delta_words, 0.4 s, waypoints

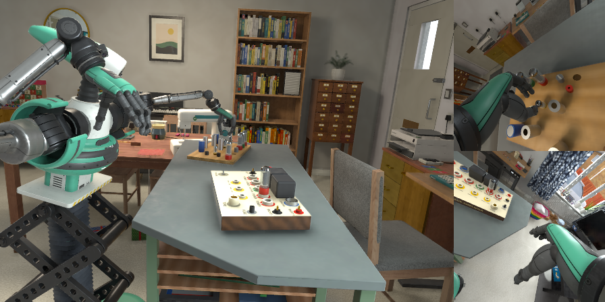R -232 143 754, 1 100 0, 99 -1 -15, 96, tips 15 -12 123, 21 106 124, 4 106 125, -13 107 122, -28 104 102. L 10 334 1747, -1 100 -1, -98 -1 -19, 27, tips 15 -26 125, 24 -68 126, 6 -67 125, -10 -40 66, -21 -39 60. Base. Camera 433, 1 24 97, 100 -5 0

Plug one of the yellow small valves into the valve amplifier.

R right 0 L left 1 down 27 away 2 tipaway 0 open 1t500499500i500500500m500500500r500500500l500500500 B500500500
